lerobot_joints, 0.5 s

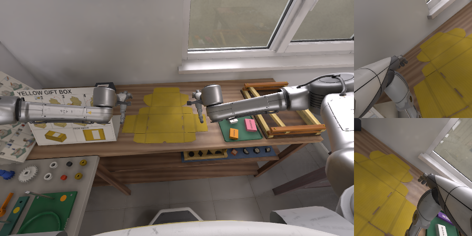R joints 66 53 -93 113 28 -63 98, 641 -154 123, -1 2 -100, 100 -1 -1, 104, tips 6 -39 115, 25 142 112, 7 143 112, -12 143 108. L joints 68 59 -98 107 28 -49 92, 672 227 114, 0 0 -100, -100 5 0, 104, tips 6 39 115, 25 -143 111, 7 -143 112, -11 -144 108. Torso joints 809. Base. Camera 133 -5 701, 62 -5 -78, -8 -100 0
{"right_j1.pos": 65.7, "right_j2.pos": 53.0, "right_j3.pos": -92.6, "right_j4.pos": 113.1, "right_j5.pos": 27.5, "right_j6.pos": -63.5, "right_j7.pos": 97.7, "right_grip.pos": 100, "right_thumb_x.pos": 5.7, "right_thumb_y.pos": -39.2, "right_thumb_z.pos": 114.6, "right_index_x.pos": 24.9, "right_index_y.pos": 142.2, "right_index_z.pos": 111.9, "right_middle_x.pos": 6.7, "right_middle_y.pos": 143.0, "right_middle_z.pos": 112.4, "right_ring_x.pos": -11.5, "right_ring_y.pos": 142.9, "right_ring_z.pos": 108.1, "left_j1.pos": 68.2, "left_j2.pos": 59.2, "left_j3.pos": -98.3, "left_j4.pos": 107.0, "left_j5.pos": 28.4, "left_j6.pos": -49.3, "left_j7.pos": 92.1, "left_grip.pos": 100, "left_thumb_x.pos": 5.7, "left_thumb_y.pos": 39.3, "left_thumb_z.pos": 114.7, "left_index_x.pos": 24.9, "left_index_y.pos": -142.9, "left_index_z.pos": 111.5, "left_middle_x.pos": 6.6, "left_middle_y.pos": -142.7, "left_middle_z.pos": 112.2, "left_ring_x.pos": -11.5, "left_ring_y.pos": -143.6, "left_ring_z.pos": 108.4, "t1.pos": 808.8, "forward.pos": 0.0, "left.pos": 0.0, "turn_left.pos": 0.0}

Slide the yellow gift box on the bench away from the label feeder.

{"right_j1.pos": 70.1, "right_j2.pos": 54.0, "right_j3.pos": -100.2, "right_j4.pos": 110.9, "right_j5.pos": 27.1, "right_j6.pos": -59.7, "right_j7.pos": 102.9, "right_grip.pos": 100, "right_thumb_x.pos": 6.0, "right_thumb_y.pos": -39.4, "right_thumb_z.pos": 114.5, "right_index_x.pos": 24.8, "right_index_y.pos": 142.2, "right_index_z.pos": 111.8, "right_middle_x.pos": 6.7, "right_middle_y.pos": 143.0, "right_middle_z.pos": 112.5, "right_ring_x.pos": -11.5, "right_ring_y.pos": 143.0, "right_ring_z.pos": 108.0, "left_j1.pos": 68.1, "left_j2.pos": 59.2, "left_j3.pos": -98.3, "left_j4.pos": 106.9, "left_j5.pos": 28.3, "left_j6.pos": -49.2, "left_j7.pos": 92.1, "left_grip.pos": 100, "left_thumb_x.pos": 5.5, "left_thumb_y.pos": 39.1, "left_thumb_z.pos": 114.9, "left_index_x.pos": 24.9, "left_index_y.pos": -142.8, "left_index_z.pos": 111.4, "left_middle_x.pos": 6.6, "left_middle_y.pos": -142.3, "left_middle_z.pos": 112.0, "left_ring_x.pos": -11.5, "left_ring_y.pos": -143.6, "left_ring_z.pos": 108.4, "t1.pos": 809.4, "forward.pos": 0.0, "left.pos": -0.1, "turn_left.pos": 0.0}
